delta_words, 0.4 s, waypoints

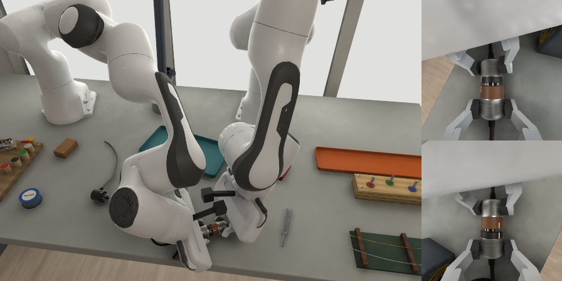R -24 706 485, 48 80 36, 32 22 -92, 30. L 30 709 506, -53 79 -32, -30 17 94, 30. Camera 731, 0 65 76, 100 0 0

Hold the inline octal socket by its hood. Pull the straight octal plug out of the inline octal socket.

R left 15 near 7 cw 2 tipleft 1 close 30 L right 11 down 1 away 1 ccw 1 tipright 1 close 30
